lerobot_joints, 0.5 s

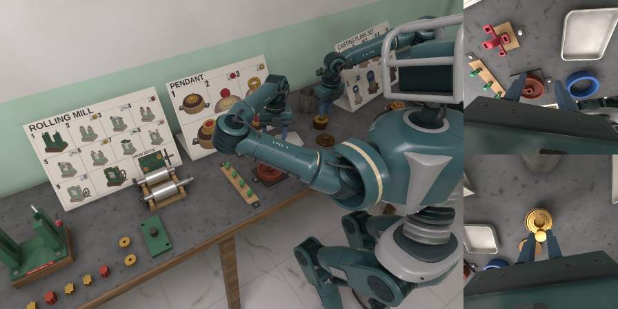R joints 127 24 -119 104 -59 73 67, 422 -82 82, 1 -1 -100, -1 -100 1, 22. L joints 116 46 -106 111 -67 95 33, 383 200 85, -15 10 -98, -50 -87 -1, 56. Torso joints 249. Base. Camera -256 700 748, 66 -34 -67, -50 -87 -6
{"right_j1.pos": 127.0, "right_j2.pos": 23.7, "right_j3.pos": -119.4, "right_j4.pos": 103.6, "right_j5.pos": -59.3, "right_j6.pos": 72.5, "right_j7.pos": 66.5, "right_grip.pos": 20, "left_j1.pos": 116.1, "left_j2.pos": 45.7, "left_j3.pos": -105.8, "left_j4.pos": 111.5, "left_j5.pos": -67.0, "left_j6.pos": 95.5, "left_j7.pos": 32.8, "left_grip.pos": 51, "t1.pos": 249.2, "forward.pos": 0.0, "left.pos": 0.0, "turn_left.pos": 0.0}

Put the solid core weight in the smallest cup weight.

{"right_j1.pos": 124.2, "right_j2.pos": 22.6, "right_j3.pos": -120.5, "right_j4.pos": 100.9, "right_j5.pos": -61.0, "right_j6.pos": 71.2, "right_j7.pos": 65.2, "right_grip.pos": 1, "left_j1.pos": 116.2, "left_j2.pos": 45.8, "left_j3.pos": -105.8, "left_j4.pos": 111.6, "left_j5.pos": -67.0, "left_j6.pos": 95.5, "left_j7.pos": 32.8, "left_grip.pos": 51, "t1.pos": 249.3, "forward.pos": 0.0, "left.pos": 0.0, "turn_left.pos": 0.0}
